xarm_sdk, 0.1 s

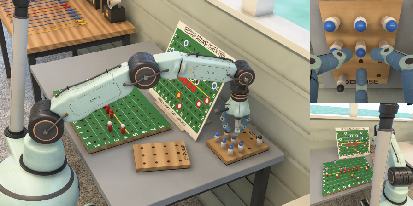R 612 -207 88, 0 0 -100, 50 86 0, 29, tips 0 -23 146, 20 11 146, -19 11 146. Base. Camera -284 -1264 1092, 39 74 -55, 89 -46 1
arm.set_servo_cartesian([612.4, -207.4, 88.2, 179.8, 0.0, 149.8])
arm.set_gripper_position(176)
arm.move_thumb(0.0, -23.0, 146.5)
arm.move_index(19.7, 11.3, 146.4)
arm.move_middle(-19.3, 11.3, 146.0)
base.move(0.0, 0.0, 0.0)

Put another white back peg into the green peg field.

arm.set_servo_cartesian([613.3, -207.8, 74.2, 179.8, 0.1, 149.8])
arm.set_gripper_position(141)
arm.move_thumb(0.0, -17.0, 146.5)
arm.move_index(14.7, 8.3, 146.4)
arm.move_middle(-15.3, 9.3, 146.0)
base.move(0.1, 0.0, 0.0)
